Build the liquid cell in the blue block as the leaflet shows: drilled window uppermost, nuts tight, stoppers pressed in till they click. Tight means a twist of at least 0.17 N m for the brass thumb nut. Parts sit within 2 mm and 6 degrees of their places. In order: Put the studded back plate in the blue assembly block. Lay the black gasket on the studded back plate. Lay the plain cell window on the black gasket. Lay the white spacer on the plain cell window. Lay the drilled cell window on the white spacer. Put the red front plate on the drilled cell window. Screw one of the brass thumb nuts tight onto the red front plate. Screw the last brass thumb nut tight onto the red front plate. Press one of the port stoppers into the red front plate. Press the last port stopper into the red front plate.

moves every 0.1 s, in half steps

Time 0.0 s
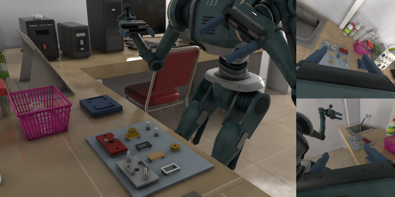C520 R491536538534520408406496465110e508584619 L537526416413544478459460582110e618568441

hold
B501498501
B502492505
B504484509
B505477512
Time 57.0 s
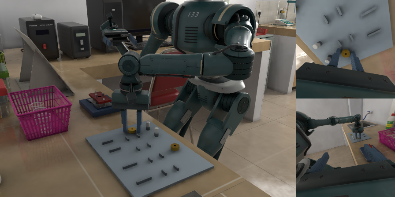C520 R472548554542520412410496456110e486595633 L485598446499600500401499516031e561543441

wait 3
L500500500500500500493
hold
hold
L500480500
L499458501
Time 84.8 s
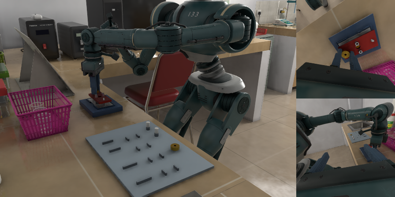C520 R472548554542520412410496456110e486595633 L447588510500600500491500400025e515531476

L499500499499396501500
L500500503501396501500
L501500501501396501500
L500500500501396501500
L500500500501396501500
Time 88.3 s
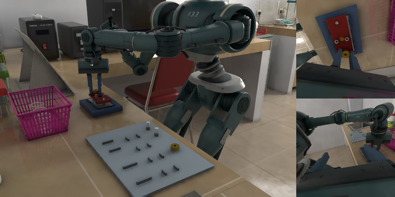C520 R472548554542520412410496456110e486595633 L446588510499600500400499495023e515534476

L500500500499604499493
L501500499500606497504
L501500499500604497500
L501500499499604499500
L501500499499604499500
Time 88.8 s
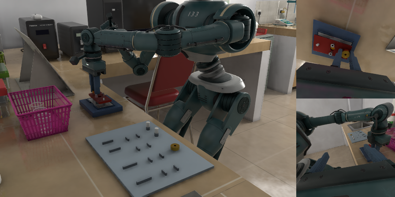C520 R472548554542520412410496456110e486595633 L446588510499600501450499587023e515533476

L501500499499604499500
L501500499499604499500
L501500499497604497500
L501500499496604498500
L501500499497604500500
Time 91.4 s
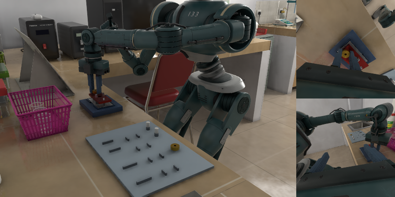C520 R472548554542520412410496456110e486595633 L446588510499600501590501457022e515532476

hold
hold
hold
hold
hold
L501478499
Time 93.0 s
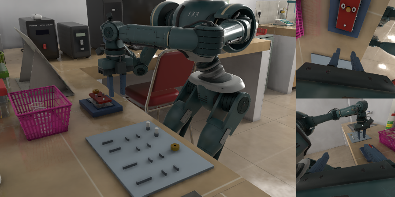C520 R472548554542520412410496456110e486595633 L473580477499600500581501559033e541528449

L564500420501424499500
L565500420501424499500
L563500418500424500500
L563500418500424500500
L566500418501422499500
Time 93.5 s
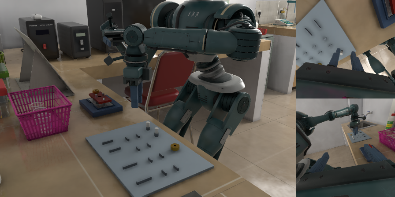C520 R472548554542520412410496456110e486595633 L491580454499600501520500598033e563529439

L566500418501424499500
L564500420499426499500
L565500420499424499500
L563502421500424500500
L562506422500424500500
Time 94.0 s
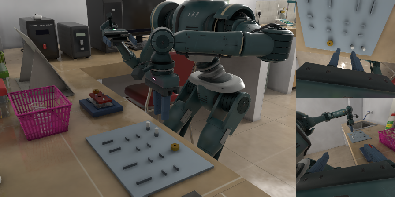C520 R472548554542520412410496456110e486595633 L509580431499600501449499586033e583529437

L554514429500430500500
L541532447499450499500e534498501
L528548465499470499500e518502502
L515548481500486500500e510512502
L506542492
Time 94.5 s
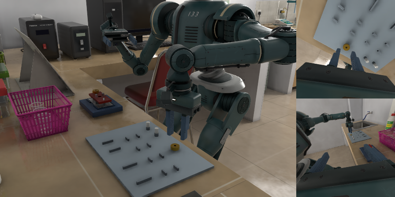C520 R472548554542520412410496456110e486594633 L517590420500600501422499563033e591531438

L501524499
hold
hold
hold
hold
L494514497
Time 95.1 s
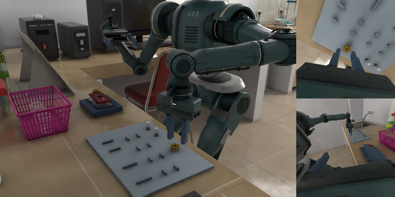C520 R472548554542520412410496456110e486594633 L517593420499600501423499563033e591532438

L489528497499500499500
L492528497
L499520499
L500510500
hold
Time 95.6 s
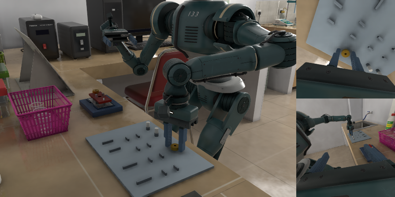C520 R472548554542520412410496456110e486594633 L516598420500600500423500563033e589533437

hold
L500500500500500500484
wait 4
L500500500500500500494
hold
hold
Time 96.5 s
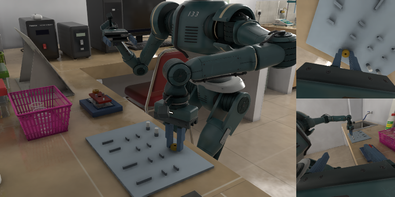C520 R472548554542520412410496456110e486594633 L516598420500600500423500563023e589533437

L500480500
L500454503
L496430507
L488414514
L477414528500490500500
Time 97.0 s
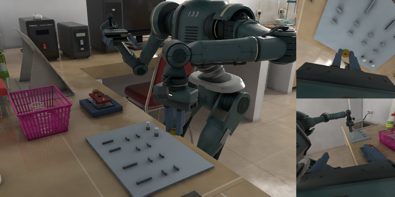C520 R472548554542520412410496456110e486594633 L515584421500600500423500563023e589530437

L463424546500478500500
Re499500499 L447454564500470500500e455480499
L436482577500466500500
L431496584500464500500
L433500586501464501500
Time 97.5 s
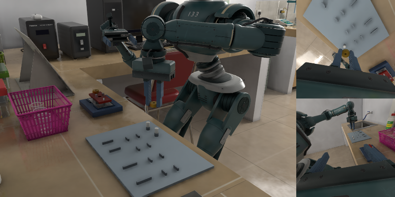C520 R472548554542520412410497456110e486595633 L500573439500600499408500539023e575526437

L431502584501464501500
L431500584501464501500
L431500584500464500500
L433500583500464500500e421490527
L431500584501464501500
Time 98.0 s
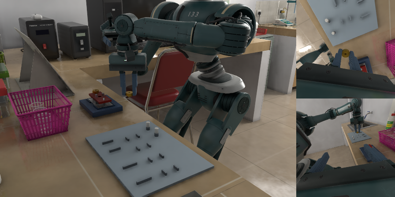C520 R472548554542520412410496456110e486595633 L481573463500600500400500506023e553525442

L431498584501464501500
L433500583500464500500
L434502582500464500500
L441508575500466503500
L452518562500472503500
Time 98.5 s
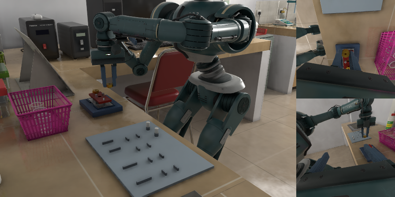C520 R472548554542520412410496456110e486595633 L463574486500600500404500472023e532524455

L468528539500484500500
L482530519500494500500
L493520507
hold
hold
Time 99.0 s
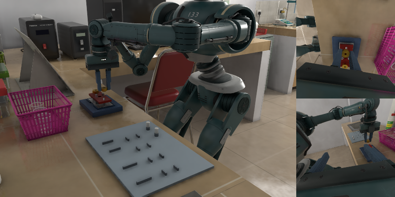C520 R472548554542520412410496456110e486595633 L458579492500600500407500464023e527527460

hold
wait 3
L500510500
L499522499
L497528497
L499524499
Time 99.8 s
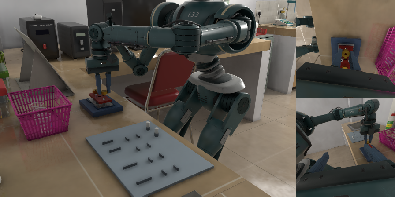C520 R472548554542520412410496456110e486595633 L458583491500600500407500464023e527529460

L499520501
L499514499
L499512499
L500510500
L501506499
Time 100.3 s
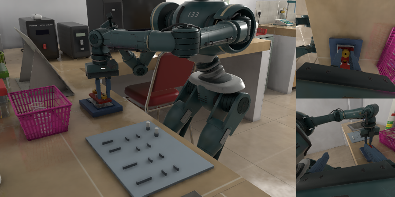C520 R472548554542520412410496456110e486595633 L457587492500600501406500465023e526531460

L501506499
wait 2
L501506499500544500505
L501506499500590500500
L501506499499604499500
L501506499499606499500
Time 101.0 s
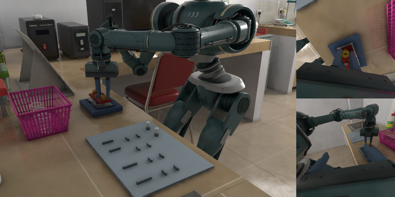C520 R472548554542520412410496456110e486595633 L457587492500600501401499517023e527531460

L503506500500606500500
L503506500500606500500
L503506500499606499500
L503506500499606499500
L503506500499606499500
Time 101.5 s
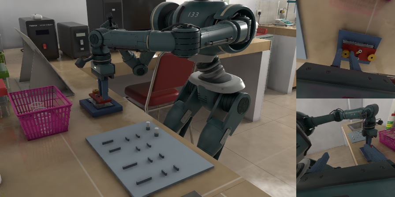C520 R472548554542520412410496456110e486595633 L457587492499600501462499593023e527531460

L501506499499606499500
L501506499499606499500
L501506499499606499500
L501506499499606499500
L501506499499606499500
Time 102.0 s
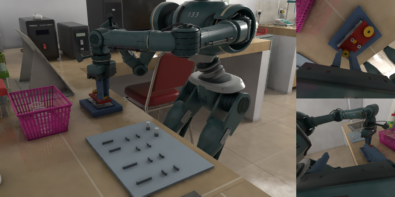C520 R472548554542520412410496456110e486595633 L457587492499600501558500581023e527531460

L501506499499606499500
L501506499499606499500
L501506499499606499500
L501506499499606499500
L501506499500606500500
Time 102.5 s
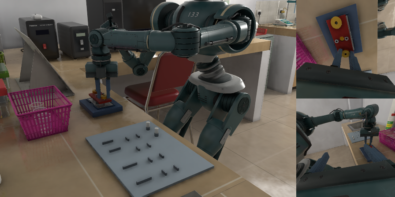C520 R472548554542520412410496456110e486595633 L457587492499600501600501494023e526531460

L501506499500608500500
L501506499499606499500
L501506499499606499500
L501506499499606499500
L501506499499606499500
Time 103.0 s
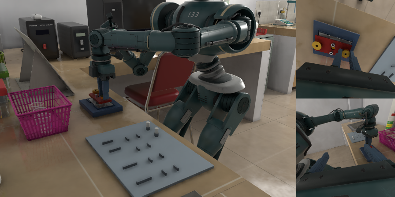C520 R472548554542520412410496456110e486595633 L457587492499600501548501412023e527531460

L501506499497606500500
L501506499497600500500
L501506499499562499500
hold
L501506499500504500500
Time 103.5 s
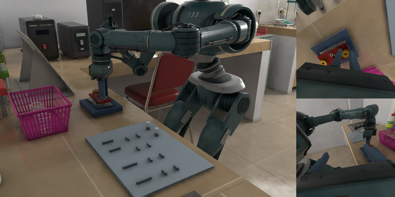C520 R472548554542520412410496456110e486595633 L457587492499600501483500402023e527531460

hold
hold
L500500500
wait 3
L501502499500456500510
L501506499500410500508
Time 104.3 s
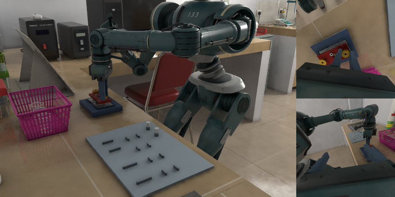C520 R472548554542520412410496456110e486595633 L457587492499600501496501400025e527531460

L501504499501394499500
L500500500501396499500
L499500501500396500500
L499500501500394500500
L500500500501394501500
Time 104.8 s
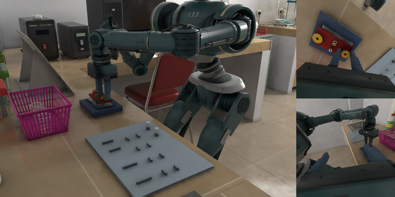C520 R472548554542520412410496456110e486595633 L457588491500600500582500443031e526531460

L500500500501394501500
L500500500500394500500
L500500500500394500500
L500500500500394500500
L500500500501394501500
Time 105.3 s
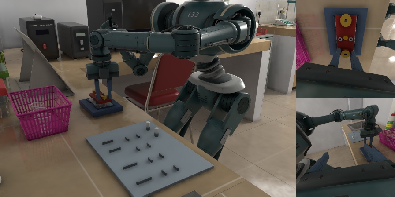C520 R472548554542520412410496456110e486595633 L457588491500600501591500540031e527532460

L500498500501394501500
L500498500500394500500
L500500500500394500500
L500500500500394500500
L501500499500394500500
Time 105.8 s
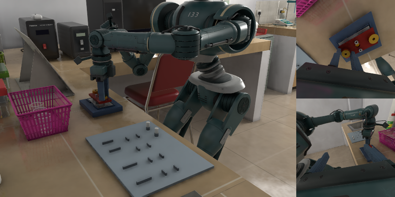C520 R472548554542520412410496456110e486595633 L457587491499600501513499599031e527532460

L500500500500396500500
L500500500500394500500
L500500500500394500500
L500500500501394501500
L500500500501394501500e501498499
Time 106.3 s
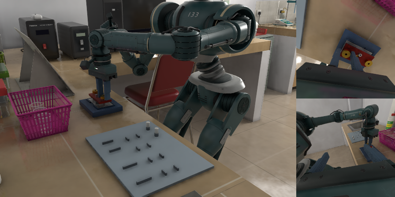C520 R472548554542520412410496456110e486595633 L457587491499600501423499564031e527533460

L500500500500394500500
L500500500500394500500
L500500500500394500500
L500500500500394500500
L499500501501394501500
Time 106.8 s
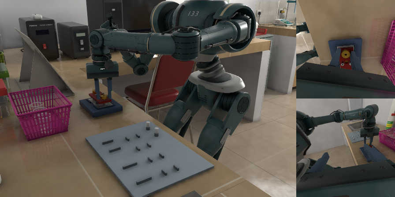C520 R472548554542520412410496456110e486594633 L457587491500600500405500468031e527533460

L500500500501402501500
L500500500500440500500
hold
hold
L501500499500500500500
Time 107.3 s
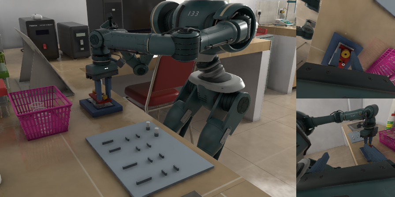C520 R472548554542520412410496456110e486594633 L457587492499600500430500428031e527534460

hold
L500500500500508500488
L500500500500546500500
L500500500500586500500
L500500500499602499500
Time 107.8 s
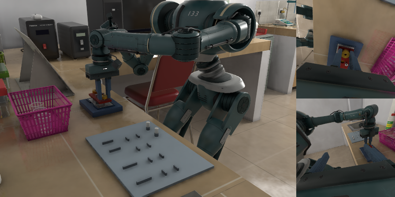C520 R472548554542520412410496456110e486594633 L457587491499600501410499456023e527534460

L501500501499604499500
L501500501500606500495
L501500501500606500500
L501500501499606499500
L501500501499606499500
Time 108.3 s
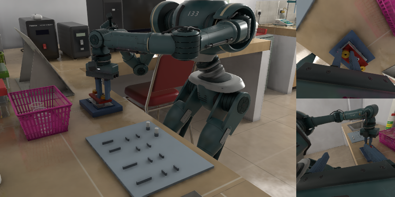C520 R472548554542520412410497456110e486594633 L457587491499600501415499553023e527533460

L503500500499606499500
L503500500499606499500
L503500500499606499500
L503500500499606499500
L504500499499604499500
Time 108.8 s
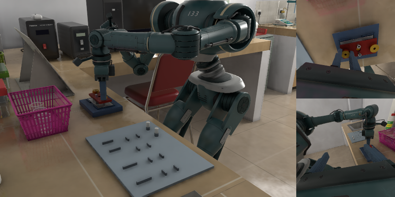C520 R472548554542520412410497456110e486594633 L457587492499600501501499600023e527532460

L503500497499604499500
L503500497499606499500
L503500497499606499500
L503500497497606500500
L502500496497606500500
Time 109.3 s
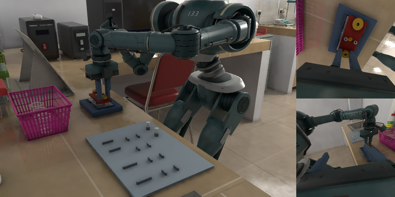C520 R472548554542520412410496456110e486594633 L457587492499600501585500552023e527532460

L502500496499606499500
L502500496497606500500
L502500496497606500500
L502500496497604500500
L500500494499604501500
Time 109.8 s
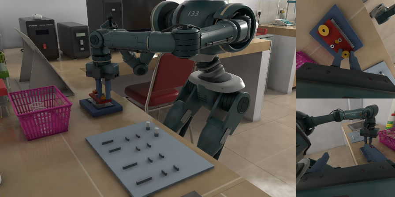C520 R472548554542520412410496456110e486594633 L457587492499600501589501455023e527531460

L499500496499606499500
L499500496497606500500
L500500497499606501500
L500500497500606500500
L500500497499598499500
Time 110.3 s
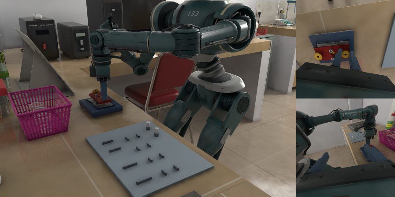C520 R472548554542520412410496456110e486594633 L457588492499600501509501400023e527531460

L499500499497560500500
L499500499499520501500
hold
L500500500500500500500
hold
L500500500500492500510
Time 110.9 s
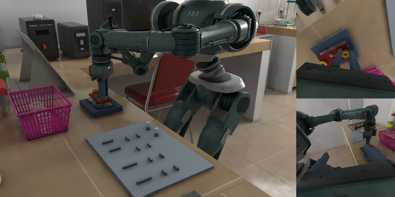C520 R472548554542520412410496456110e486594633 L457588492499600501482501402023e527531460

L500500500500454500508
L500500500500414500500
L500500500500398500500
L500500500500396500500
L500500500501394501500
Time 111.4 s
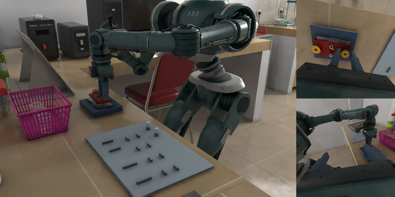C520 R472548554542520412410496456110e486594633 L457587491500600500553500415031e527531460

L500500500501394501500
L500500500500394500500
L500500500500394500500
L500500500501394501500
L500500500501396501500
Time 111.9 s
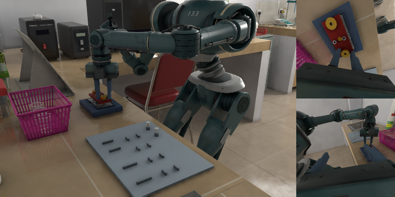C520 R472548554542520412410496456110e486594633 L457587491499600500600501501031e527532460

L500500500500394500500
L501500501501394499500
L501500501501396501500e497494500
L500500500500394500500
L499500499500394500500
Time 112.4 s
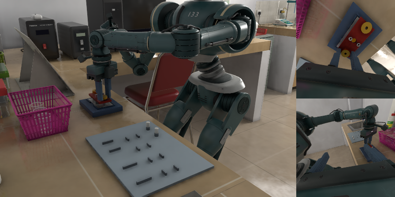C520 R472548554542520412410497456110e486595633 L457588491500600500552500586031e527531460

L500500500501394501500
L500500500501394501500
L500498500500394500500
L500500500500394500500
L500500500500394500500
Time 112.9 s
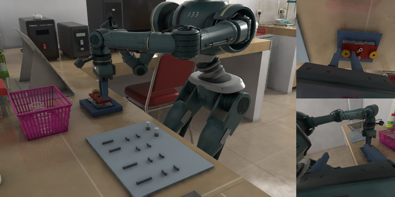C520 R472548554542520412410496456110e486595633 L457587492499600501454499589031e527532460

L500500500500394500500
L500500500500394500500
L500500500500396500500
L500500500500394500500
L500502500501394501500
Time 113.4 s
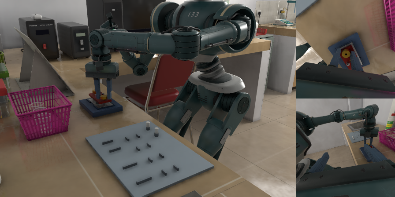C520 R472548554542520412410496456110e486595633 L457587491500600500400500508031e527533460

L500502500501394501500
L500500500500394500500
L500498500500402500500
L500500500500440500500
hold
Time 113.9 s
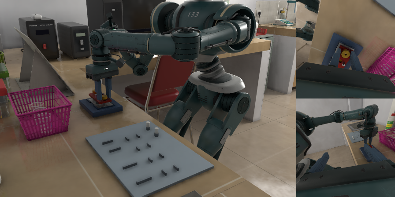C520 R472548554542520412410496456110e486595633 L457587491499600500430500429031e527534460

hold
hold
L500500500500546500488
L500500500500590500500
L500500500500604500500
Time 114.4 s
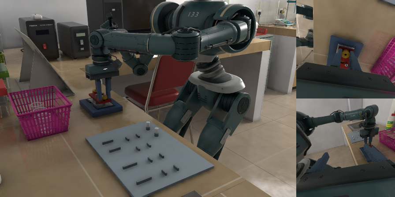C520 R472548554542520412410496456110e486595633 L457588491499600500411500455023e527533460

L500500500500606500500
L500500500500608500500
L501500501499608499495
L501500501499606499500
L501500501499606499500
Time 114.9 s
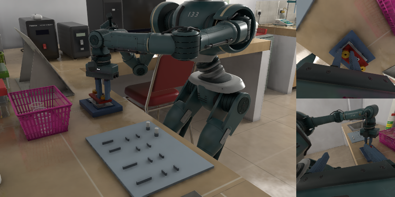C520 R472548554542520412410497456110e486595633 L457588491499600501415499553023e527533460

L503500500499606499500
L503500500499604499500
L503500500499606499500
L504500499499606499500
L504500499499606499500
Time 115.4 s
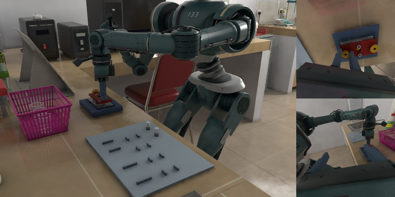C520 R472548554542520412410496456110e486595633 L457588492499600501500499600023e527532460

L504500499499606499500
L503500497499606499500
L503500497499606499500
L503500497499604499500
L502500496497606500500
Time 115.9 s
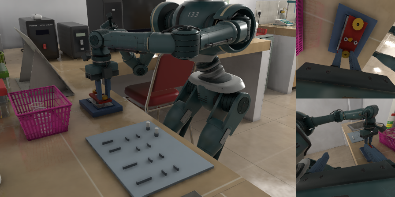C520 R472548554542520412410496456110e486595633 L457588492499600502585500552023e527532460

L502500496497606500500
L502500496497606500500
L502500496497606500500
L500500494497604500500
L500500494499604499500
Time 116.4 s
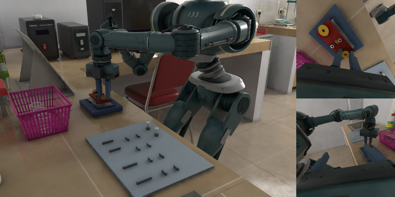C520 R472548554542520412410496456110e486595633 L457588492499600501589501455023e527532460

L499500496499606499500
L499500496499606501500
L500500497499606501500
L500500497497606500500
L499500499497598500500
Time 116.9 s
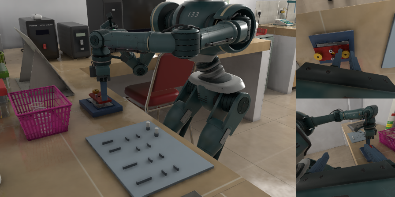C520 R472548554542520412410496456110e486595633 L457588492499600501509501400023e527531460

L499500499499562499500
L499500499500520500500
hold
hold
L500500500500454500510
